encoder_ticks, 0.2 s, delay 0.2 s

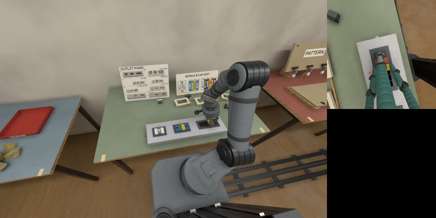R joints 72 -71 26 132 -58 35 94, 381 -271 77, -1 -38 -92, -87 -46 20, 52. Torso joints 754. Base. Camera 15 155 762, 62 -11 -78, -17 -99 0
2872,1243,2344,3555,1392,2452,3113,52,754,0,0,2048

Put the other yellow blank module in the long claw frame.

2871,1243,2344,3555,1393,2452,3114,67,754,0,0,2048
